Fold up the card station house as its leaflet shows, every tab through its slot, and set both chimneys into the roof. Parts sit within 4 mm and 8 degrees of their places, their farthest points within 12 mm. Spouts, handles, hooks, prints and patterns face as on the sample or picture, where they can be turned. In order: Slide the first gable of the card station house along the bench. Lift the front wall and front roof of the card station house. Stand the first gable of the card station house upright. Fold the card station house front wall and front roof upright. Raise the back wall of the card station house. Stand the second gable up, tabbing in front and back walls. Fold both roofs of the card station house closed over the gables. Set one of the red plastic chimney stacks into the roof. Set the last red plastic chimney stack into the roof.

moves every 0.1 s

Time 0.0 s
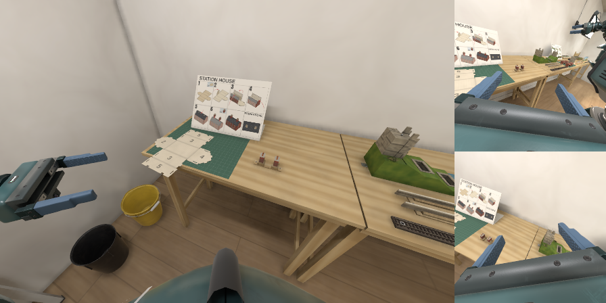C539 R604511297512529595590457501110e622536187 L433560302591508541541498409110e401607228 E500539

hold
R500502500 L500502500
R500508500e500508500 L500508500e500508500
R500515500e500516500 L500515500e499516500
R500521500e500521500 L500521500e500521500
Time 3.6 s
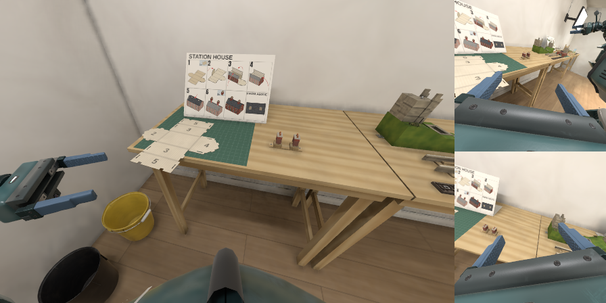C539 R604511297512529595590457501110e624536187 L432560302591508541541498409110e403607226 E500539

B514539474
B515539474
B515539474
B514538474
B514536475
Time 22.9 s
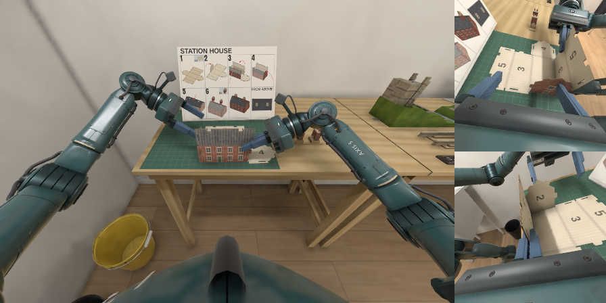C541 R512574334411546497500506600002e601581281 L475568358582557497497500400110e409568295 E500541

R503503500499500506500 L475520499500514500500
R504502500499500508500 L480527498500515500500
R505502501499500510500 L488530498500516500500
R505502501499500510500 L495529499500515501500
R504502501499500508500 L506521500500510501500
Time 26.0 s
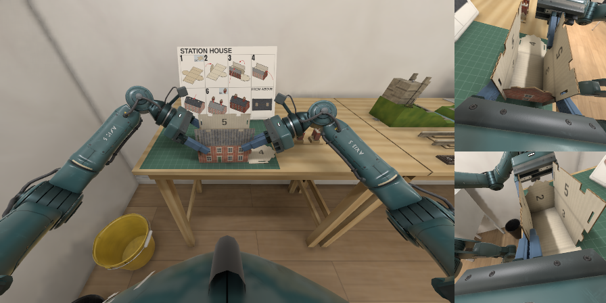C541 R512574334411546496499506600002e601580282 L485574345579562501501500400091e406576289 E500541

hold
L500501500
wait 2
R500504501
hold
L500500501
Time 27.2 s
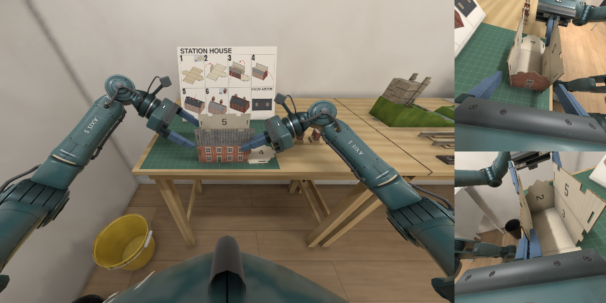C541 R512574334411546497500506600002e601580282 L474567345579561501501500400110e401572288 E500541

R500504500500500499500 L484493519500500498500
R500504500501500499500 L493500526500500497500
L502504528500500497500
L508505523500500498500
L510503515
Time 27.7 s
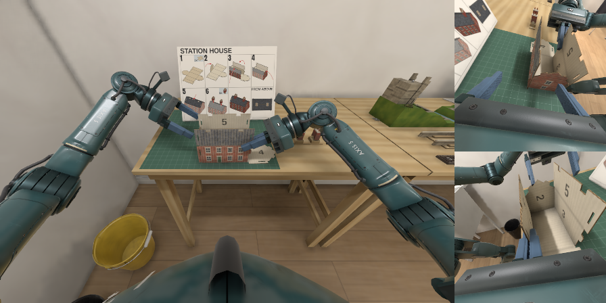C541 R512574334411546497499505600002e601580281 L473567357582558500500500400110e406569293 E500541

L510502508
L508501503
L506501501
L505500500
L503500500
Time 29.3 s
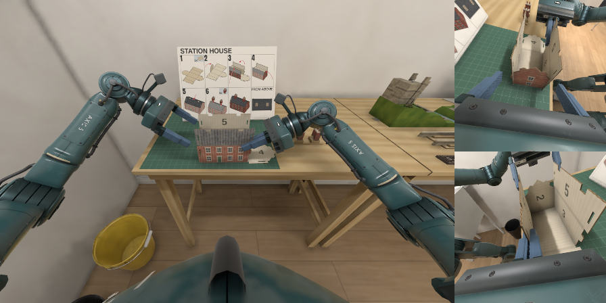C541 R512574334412546497499506600002e601580282 L474566345579561501501501400110e400571287 E500541

L523513497
L522514499
L520514501
L516512501
L509508500
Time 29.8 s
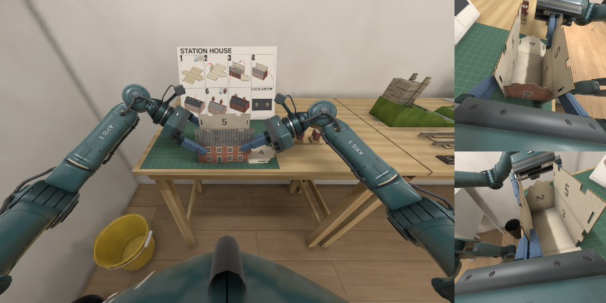C541 R512574334412546497499506600002e601580282 L485573345579561501501500400110e405575289 E500541

L503503500500500501500
hold
L500500501500500500479
hold
hold
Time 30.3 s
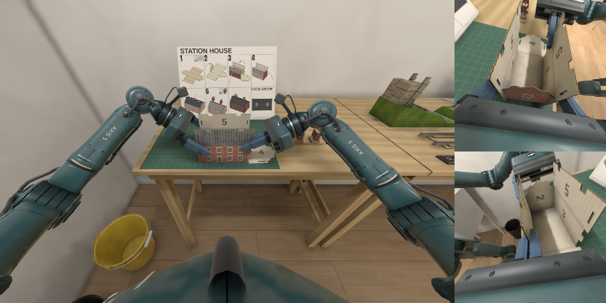C541 R512574334412546497499506600002e601580282 L485574345579562501501500400103e405575289 E500541

hold
R500504501499501499500
L500500499500500500496
hold
L500500500
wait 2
R500500500500500500500
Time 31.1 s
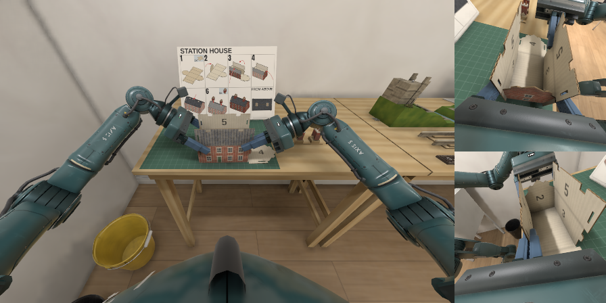C541 R512574334412546496499506600002e601580282 L485574345579562501501500400091e405575289 E500541

hold
hold
hold
R500501501500500500512
hold
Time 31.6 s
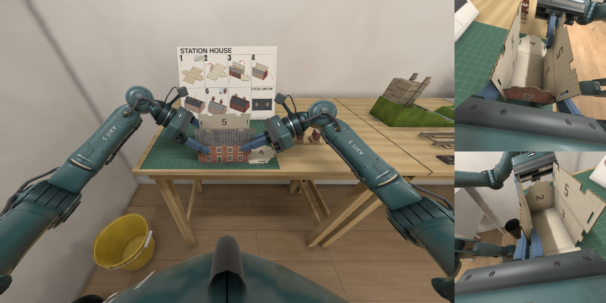C541 R512574334412547497499506600006e601580282 L485574345579562501501500400092e405575289 E500541

R500500500 L500500500500500500500
hold
R505498500499501500540
R516495501499501499540
R527493500500500499540
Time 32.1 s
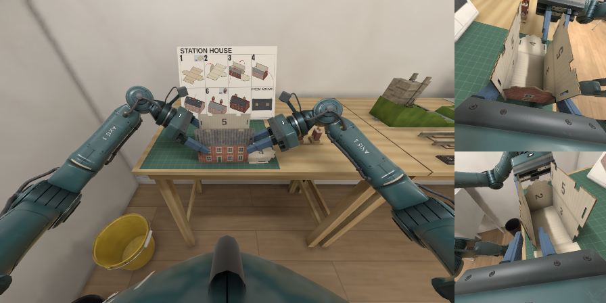C541 R516572334412547497500507600036e603579281 L485574345579562501501500400092e405575289 E500541

R532494499501500499540
R534498498501500497540
R535502497502499496540
R535505496503499495540
R533508495504500494540
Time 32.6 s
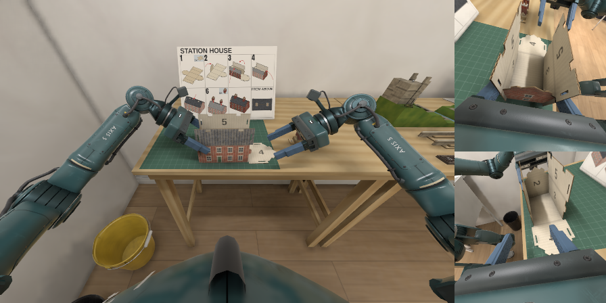C541 R535573333415553498500503600081e612575274 L485574345579562501501500400092e405575289 E500541

R531511495504500495534
R529513496502499497500
R527514497500499498500
R523516497500500498500
R518514498
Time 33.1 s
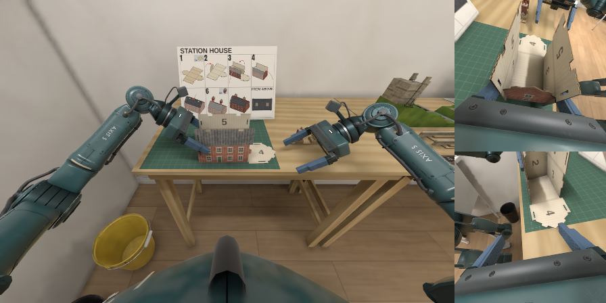C541 R548579331418557500499500600110e619573265 L485574345579562501501500400092e405575289 E500541

R509508499
hold
hold
R499504502500499500500 L498499500500500496500
R497509504500498500500 L496498500500500492500
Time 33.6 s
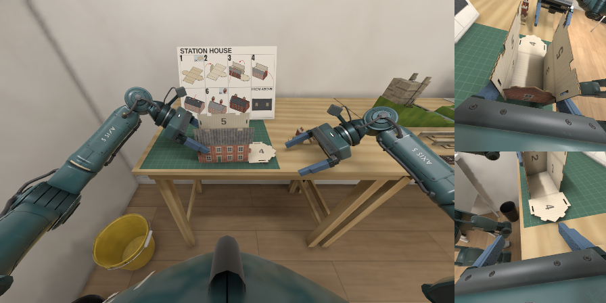C541 R550583331418557499498500600110e620574264 L485574344581559501501500400091e405576288 E500541

R495510503 L495498500500500491500
R494509501 L496497500500500491500
R490506500 L498498500
R485503500 L499500500500500498500
R482500500 L500500500
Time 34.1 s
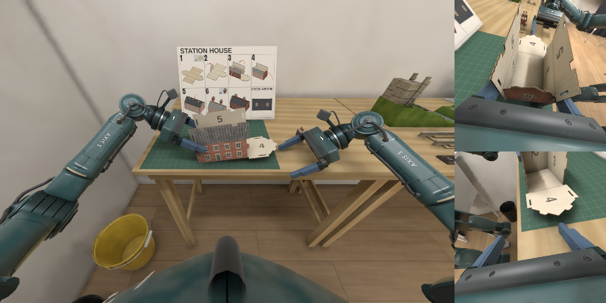C541 R545586332418557498498500600110e617576266 L483573344587550501500500400091e403579285 E500541

R483499499
R488495499 L501500500500500501500
R492490500 L502501500500500503500
R492485500 L502501500500500505500
R491483500 L502501500500500506500
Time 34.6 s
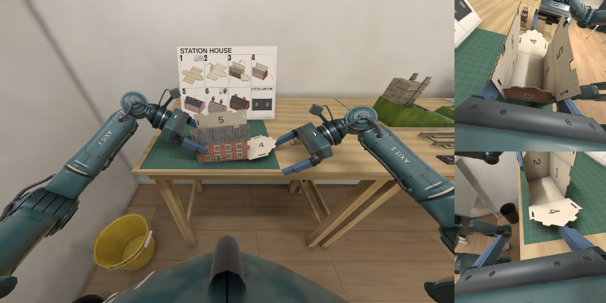C541 R539581331418557498498500600110e615576269 L484573345584554501501500400091e404578286 E500541

R488482499 L503502500500500506500
R485483499 L503502500500500506500
R482485499 L502502500500500505500
R479487500 L502501500500500504500
R479491500
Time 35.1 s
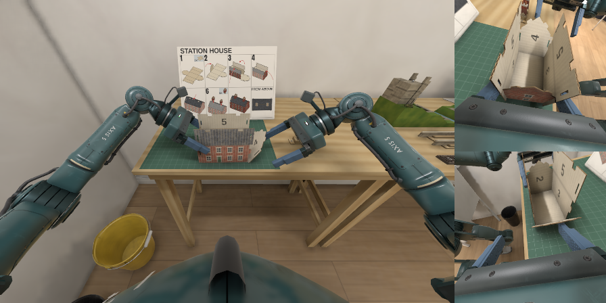C541 R531574331418557498498500600110e612574275 L485574345579561501501500400091e405575289 E500541

R479494499
R482496499
R485498500
R488499500
R489500500
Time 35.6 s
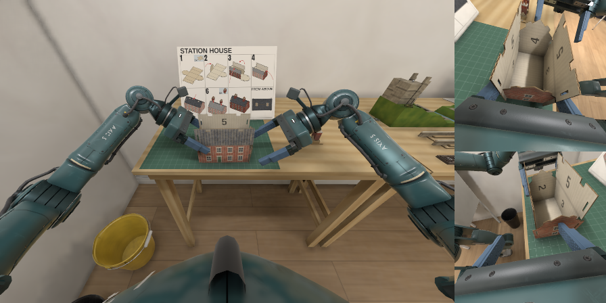C541 R521571331418557498498500600110e608575279 L485574345579562501501500400091e405575289 E500541

R492500500
R494500499
R496500499
hold
hold
hold
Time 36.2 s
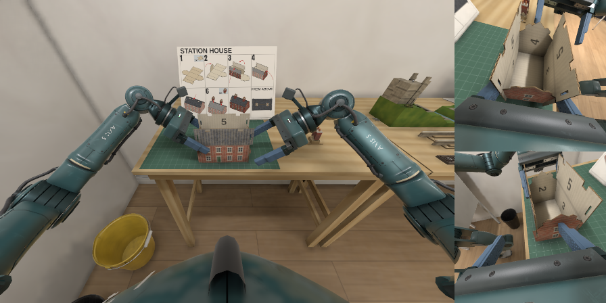C541 R519572331418557499498500600110e606575281 L485574345579562501501500400091e405575289 E500541

R505498501500499499500
R511494503500499497500
R516489509500500494500
R516486516500500491500
R511483524500500489500
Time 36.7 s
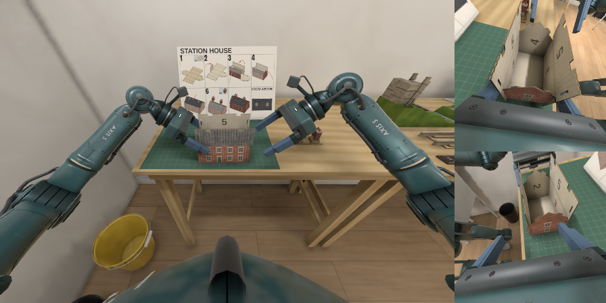C541 R525567336424565498497500600110e606570284 L485574345579562501501500400091e405575289 E500541

R505482529500500489500
R495485525500500490500
R485489517501500493500
R473493508501501496500
R465497502500501498500
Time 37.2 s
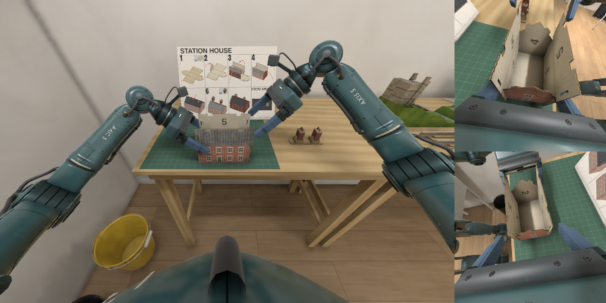C541 R517560345434575498498500600110e595559296 L485574345579562501501500400091e405575289 E500541

R462499499500500498500
R463499499
R470498499501500499500
R479499500
R489499500
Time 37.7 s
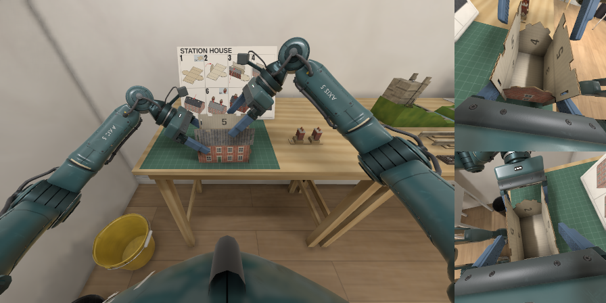C541 R502560345436577498497500600110e585556302 L485574345579562501501500400091e405575289 E500541

hold
hold
hold
R500500500500500500486
hold
hold
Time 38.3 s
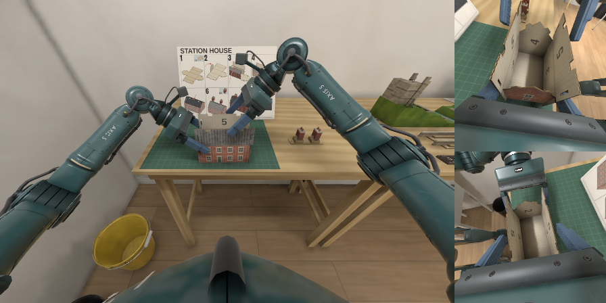C541 R501560345436576499497500600098e584556302 L485574345579562501501500400091e405575289 E500541

hold
R500500499500500500487
R500501499
R500502500500500500483
L500500500
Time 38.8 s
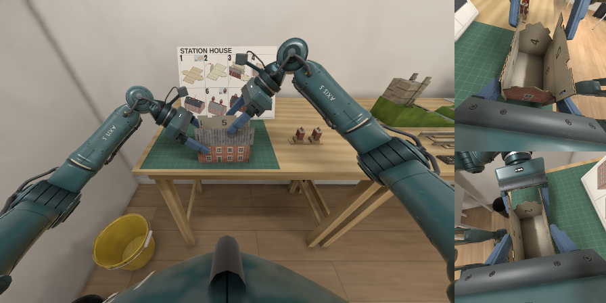C541 R501560345436576499497500600079e584557302 L485574345579562501501500400091e405575289 E500541

R500503500499500500490
R500504500499500500490
R500504500500500500490
R500505501500500499490
R500506501500500499490
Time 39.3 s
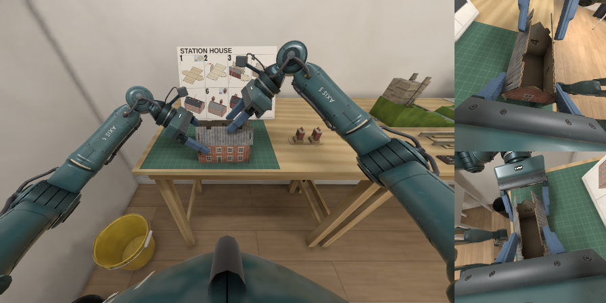C541 R501561345435576498497500600052e584557302 L485574345579562501501500400091e405575289 E500541

R500506500500500500490
R500506500500501500490
R500507500500500499490
R500506500500500499490
R500506500499500500490
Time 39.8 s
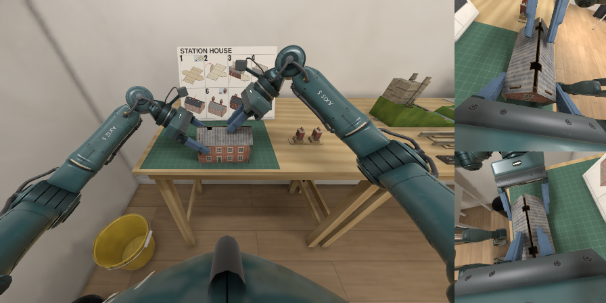C541 R502563345436577499498500600027e585558301 L485574345579562501501500400091e405575289 E500541

R500505500500500500492
L500500500
hold
R500505500499500499500
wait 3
R500500500500500500500
hold
R500501500500500500503
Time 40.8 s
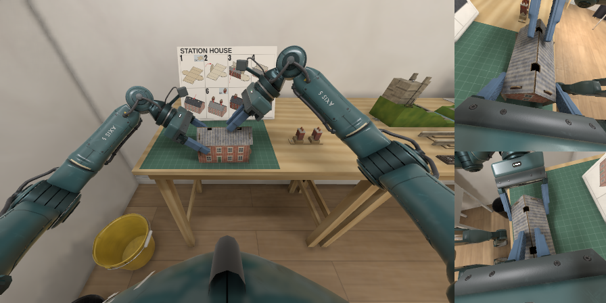C541 R502563345435576499498500600019e585559301 L485574344579562501501500400091e405575289 E500541

R500501500
hold
R501498500500500500521 L500500500500500500519
R503493500
R509488501
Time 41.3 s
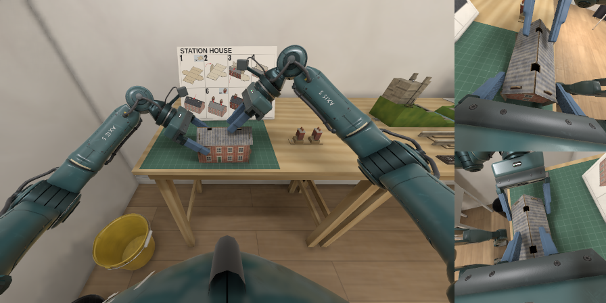C541 R502562345435576499498500600040e585558301 L485574344579562501501500400105e405575289 E500541

R521486501
R532486501500500501500 L498499500
R538488502500500502500 L493495500
R541493504500500503500 L485488500
R545498506 L475481499
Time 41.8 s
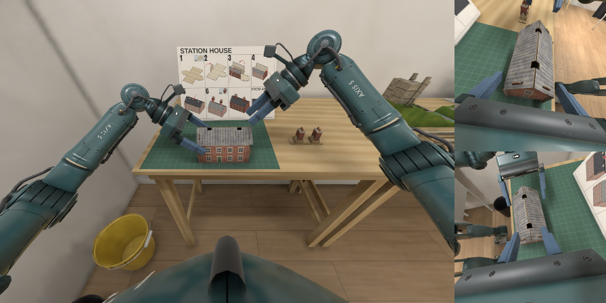C541 R519556346433574499498500600044e595556297 L482571344579562501501500400110e403574288 E500541

R548503507500500501500 L468476497
R548507508500500501500 L464473495500498502500
R548509510 L463472493500496504500
R549510512 L462470491500495505500
R548511512499501500500 L463472490499494505500
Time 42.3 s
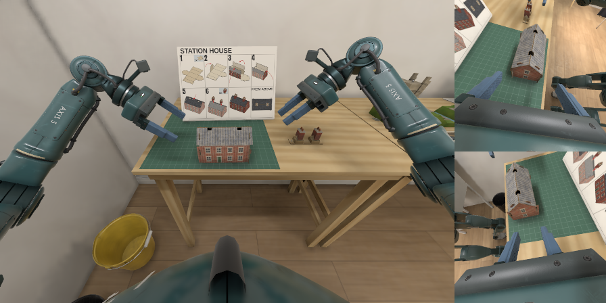C541 R545559351431573499498499600044e605556290 L463557341576565505506501400110e393565284 E500541

R548511512 L470477492499495504500
R548512512500501501500 L480484494500497503500
R548512513 L491492497500499501500
R548512512
R548511512500501500500
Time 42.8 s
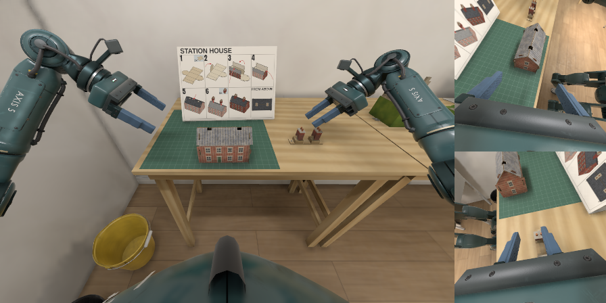C541 R571565357430572500499500600044e609554288 L454549338573568509511501401110e388561281 E500541

R545510512 L500501500
R535508510
R522505506
R511503503
hold
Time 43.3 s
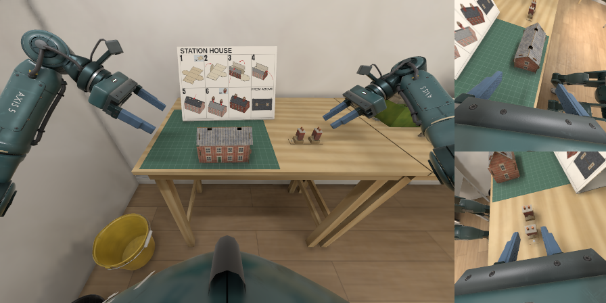C541 R588569361430571500500500600044e606548291 L454550338573568509511501401110e388561281 E500541

hold
hold
hold
R494508500500501500500
R489516499
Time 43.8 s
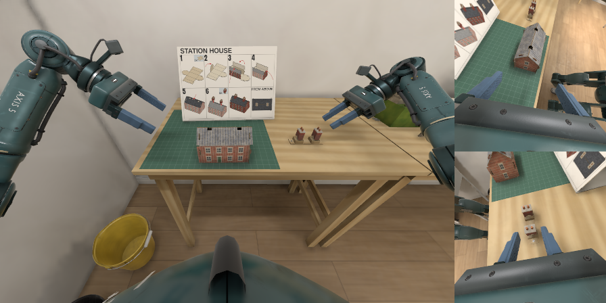C541 R587570361430572501501500600044e607549290 L454550338573568509511501401110e388561281 E500541

R488518499
R490516499
R491514500
R493512500
R495507500
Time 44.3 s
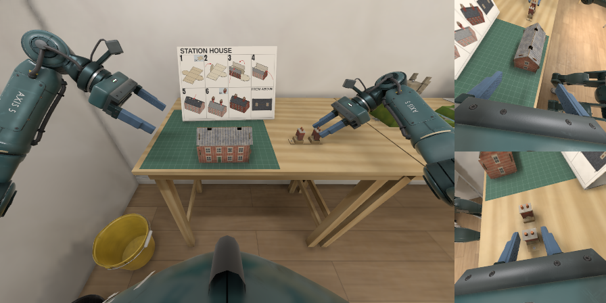C541 R581579361430572501501500600044e608555288 L454550338573568509511501401110e388561281 E500541

hold
hold
R500500500500500500479
hold
hold
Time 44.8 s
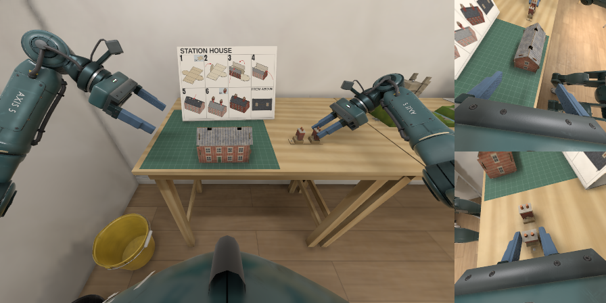C541 R581579361430572501501500600031e608556288 L454550338573568509511501401110e388561281 E500541

hold
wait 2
R500499500500500500494
R499492500
R496483499
R488476498
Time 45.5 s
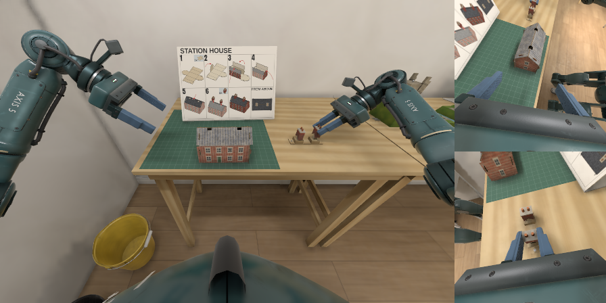C541 R580576361430572501501500600027e608555288 L454550338573568509511501401110e388561281 E500541

R481473497
R473471495
R467471493
R461472493
R457475492500499500500
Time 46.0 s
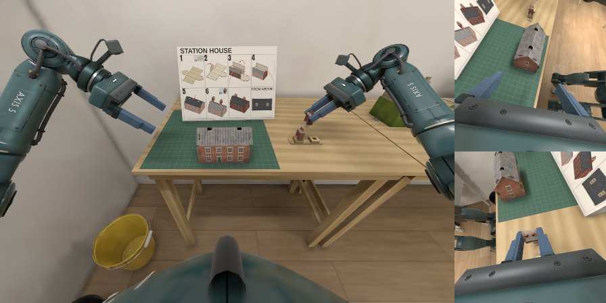C541 R567562358430572501501500600027e607552289 L454550338573568509511501401110e388561281 E500541

R453479492
R451482491500498501500
R451485491500498501500
R450488491500498500500e481501513
R449491491e479502513
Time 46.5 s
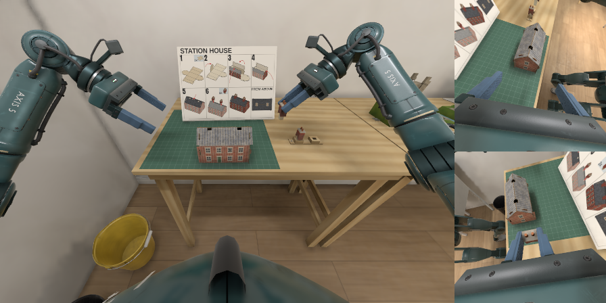C541 R538551354431572499498500600027e599552295 L454550338573568509511501401110e388561281 E500541

R449493491
R450497490
R449499490
R449501490500500501500
R449501490
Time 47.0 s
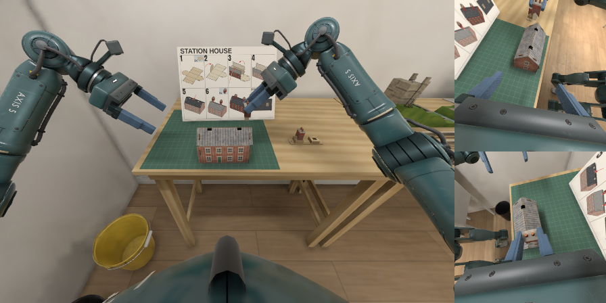C541 R511550348431572498498500600027e588553301 L454550338573568509511501401110e388561281 E500541

R452502491
R454502492
R459503495
R466503497
R480502498
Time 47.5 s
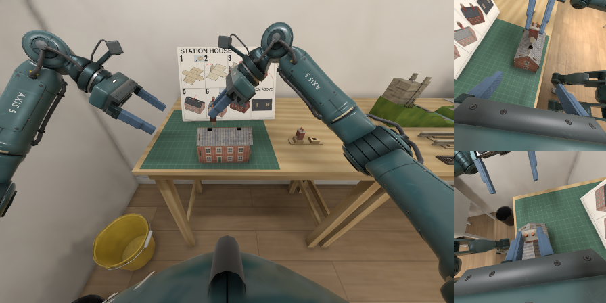C541 R489551345430572498498500600027e575552305 L454550338573568509511501401110e388561281 E500541

hold
hold
hold
hold
R500502500
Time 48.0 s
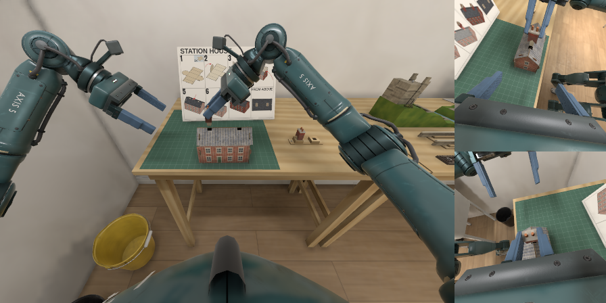C541 R486552345430572499498500600027e574552306 L454550338573568509511501401110e388561281 E500541

R500505499
R499506499501500500500
R500506500
R500505500
R500506500
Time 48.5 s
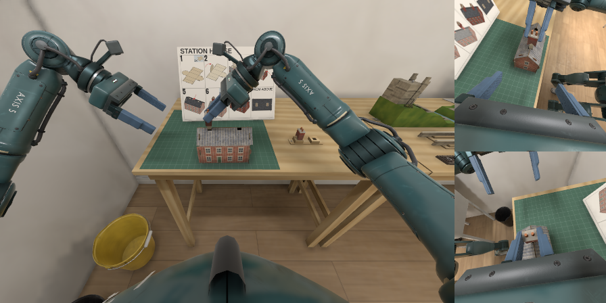C541 R485554344430572499498499600027e575554305 L454550338573568509511501401110e388561281 E500541

R500506500
R500506500
R500506500
R500506500
R500506500
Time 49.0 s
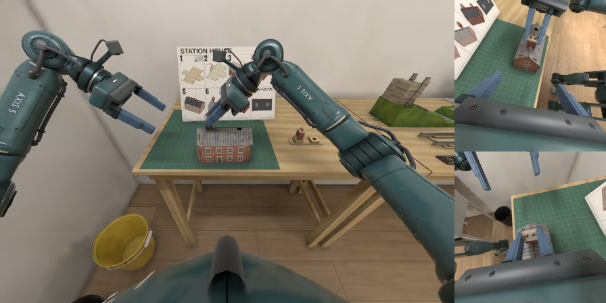C541 R486558344430572499498499600027e575556305 L454550338573568509511501401110e388561281 E500541

R500506500
R500505500
R500505500
R500506500
R500505500
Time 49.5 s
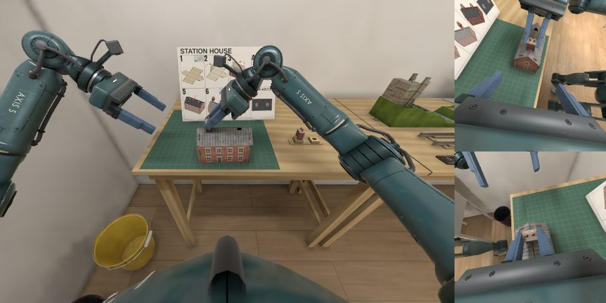C541 R485560344430571499498499600027e576557304 L454550338573568509511501401110e388561281 E500541

hold
R500500500500500500500
R500500500499500499500
hold
R500500500500500500500
hold
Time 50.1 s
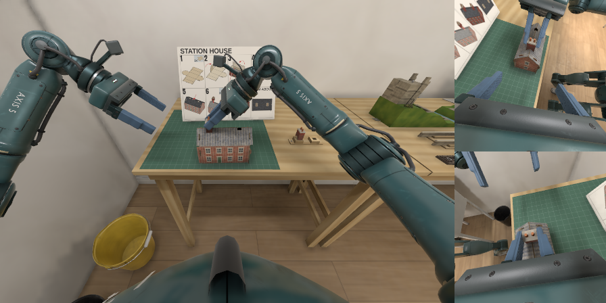C541 R486560344430571499498499600027e576557304 L454550338573568509511501401110e388561281 E500541

hold
R500500500500500499517
hold
hold
hold
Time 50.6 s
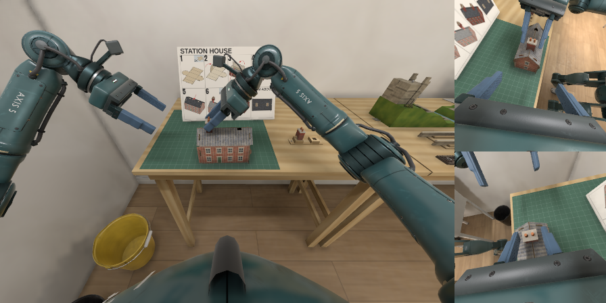C541 R486560344431572499498499600044e576557304 L454550338573568509511501401110e388561281 E500541

hold
R504495500
R511491500
R522487501
R532487502
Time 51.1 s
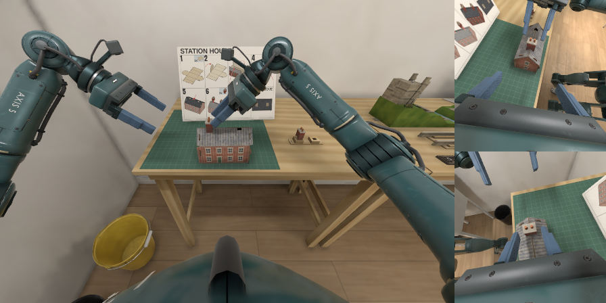C541 R492556345431572499498499600044e579556304 L454550338573568509511501401110e388561281 E500541

R539488503
R542490503
R545495504
R549499506
R550503507
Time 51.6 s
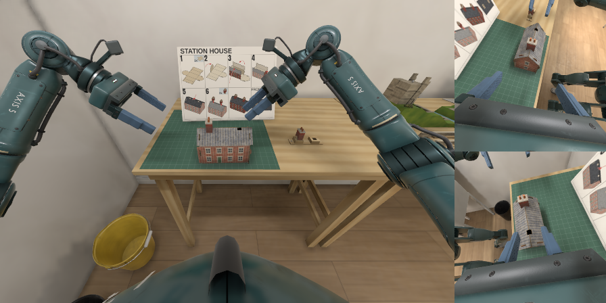C541 R514553347430572499498499600044e592555299 L454550338573568509511501401110e388561281 E500541

R549506508
R549509510
R549512511499501500500
R548515513
R547516514
